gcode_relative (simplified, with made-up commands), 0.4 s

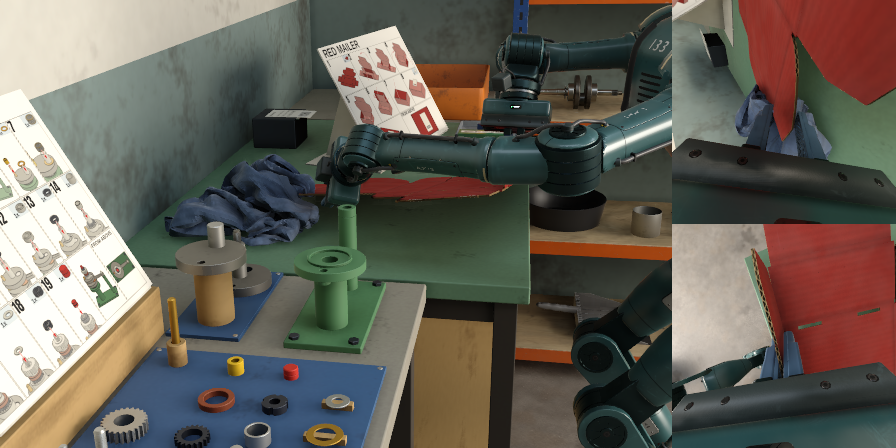R 354 209 118, 4 45 -89, 99 -10 0, 3. L 661 240 80, 46 -68 -57, -2 63 -78, 30. Base. Camera 309 1572 523, 23 -91 -34, -97 -24 -3

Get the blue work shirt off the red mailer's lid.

T1 G91 G1 X0.0 Y0.0 Z0.0 A0.0 B0.0 C0.0 S0.0
T2 G91 G1 X3.3 Y-15.1 Z-3.7 A-0.4 B-0.2 C0.0 S29.8
